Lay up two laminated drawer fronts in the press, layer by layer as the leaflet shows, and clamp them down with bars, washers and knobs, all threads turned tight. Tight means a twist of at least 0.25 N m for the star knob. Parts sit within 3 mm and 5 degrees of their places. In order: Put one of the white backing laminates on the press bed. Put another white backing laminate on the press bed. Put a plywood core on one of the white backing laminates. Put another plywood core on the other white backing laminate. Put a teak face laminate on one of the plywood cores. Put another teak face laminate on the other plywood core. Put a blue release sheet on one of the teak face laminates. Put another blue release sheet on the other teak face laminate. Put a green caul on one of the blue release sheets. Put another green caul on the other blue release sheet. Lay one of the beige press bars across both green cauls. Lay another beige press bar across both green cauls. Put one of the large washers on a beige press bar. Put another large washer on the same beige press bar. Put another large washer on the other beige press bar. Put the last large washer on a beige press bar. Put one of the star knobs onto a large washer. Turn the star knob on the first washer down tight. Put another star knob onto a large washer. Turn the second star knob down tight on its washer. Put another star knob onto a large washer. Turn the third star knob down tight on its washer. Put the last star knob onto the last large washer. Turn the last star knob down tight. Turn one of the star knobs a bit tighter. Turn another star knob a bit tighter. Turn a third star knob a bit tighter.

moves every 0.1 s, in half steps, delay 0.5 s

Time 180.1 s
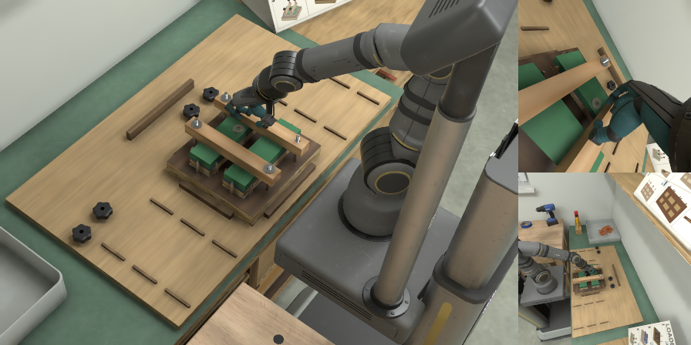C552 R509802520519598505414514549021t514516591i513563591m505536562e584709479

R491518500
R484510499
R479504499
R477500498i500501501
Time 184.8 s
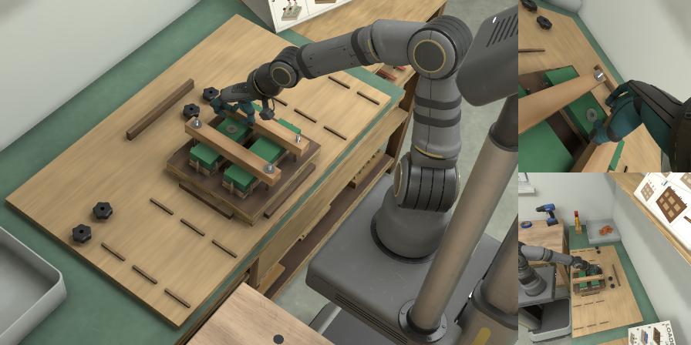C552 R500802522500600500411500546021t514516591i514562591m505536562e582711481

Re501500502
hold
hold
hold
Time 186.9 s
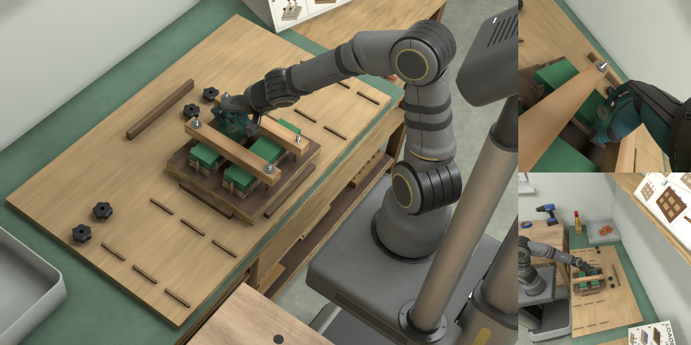C552 R500810522500600501420500560020t514517591i514562591m505536562e575712480

Rt500502500m500500497
Rt500502500i500498500m500500497
Ri500498500
Rt500502500m500500497
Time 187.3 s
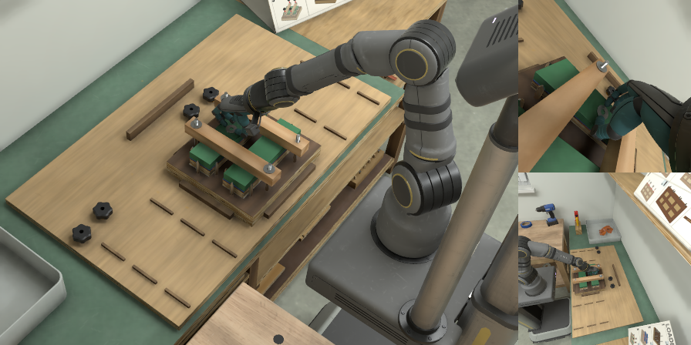C552 R500810522500600501420500560011t514523590i514557590m505536561e575712480

hold
Rt500503499i500497500
Rt501503499m500501499
hold
hold
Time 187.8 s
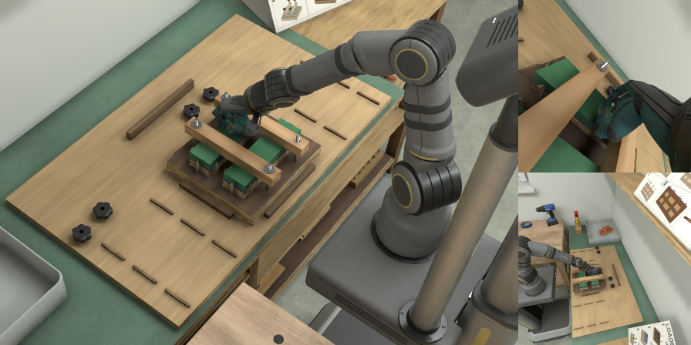C552 R500810522501600501420500560009t514524590i515555590m505537556e575712480

R501494502
R500484500t500503500i500498500
R501466502t500502500m500500501e526496498
R502450504i500499500e536492495
R511430512i500498499m500499502e545490486
R517414521e545488473
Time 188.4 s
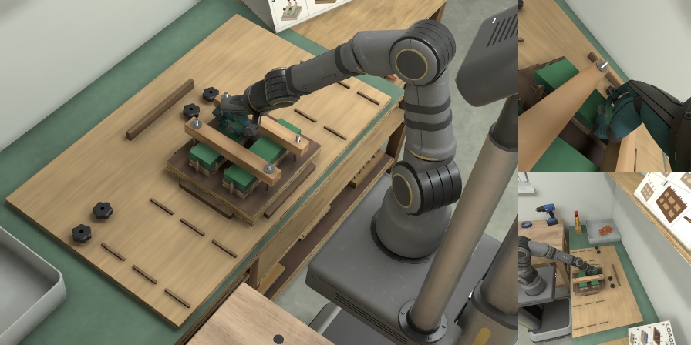C552 R500810522500600501420500560009t514524590i515555590m505537554e575712480

R536418536
R554436549m500500501
R574458562498498501500
R594472567498492501500
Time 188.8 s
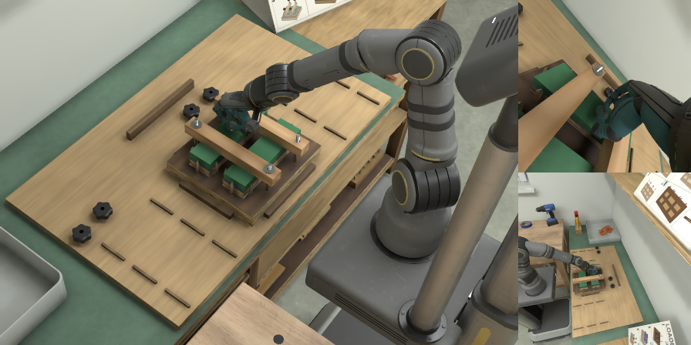C552 R500803522500600501420500560009t514524590i515555591m505537556e580711479

R600482561498484501500
R592488541500472500500
R573492519500462500500
R551496499500454500500
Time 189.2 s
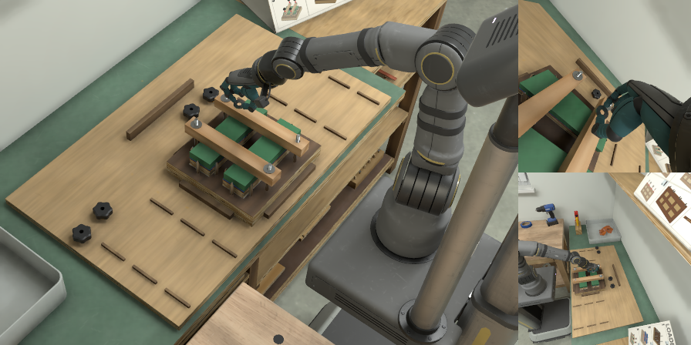C552 R506792528501600501420500560009t514524590i515555591m505537557e588710475

R538498487500452500500
R530498480499452498500
R527498473499454498500
R523498466499454498500
